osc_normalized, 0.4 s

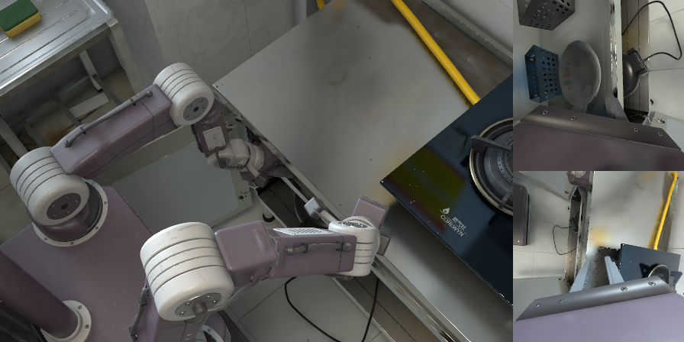R 455 -211 680, 47 25 -85, 79 32 53, 30. L 549 116 327, 62 -23 -75, -70 27 -66, 32. Camera 81 -485 1729, 25 41 -88, 77 -63 -8

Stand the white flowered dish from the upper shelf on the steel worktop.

[0.000, 0.000, 0.000, 0.000, 0.000, 0.000, 0.46, 0.093, -0.088, -0.097, 0.012, 0.013, -0.032, 0.42]
